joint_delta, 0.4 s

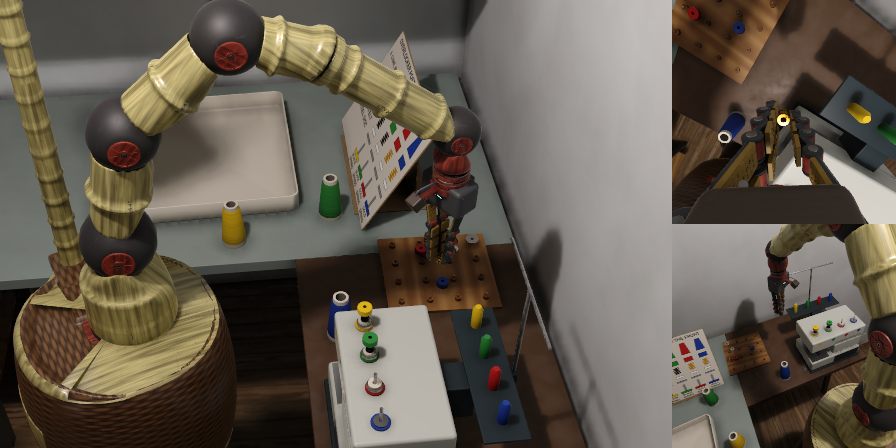R joints 18 10 27 89 1 53 -31, 575 -169 283, 0 1 -100, 23 -97 -1, 13. Torso joints 253. Base. Camera -168 -1185 1521, 33 65 -69, 89 -46 0

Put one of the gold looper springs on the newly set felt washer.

R585421504569494509424498 B500500500
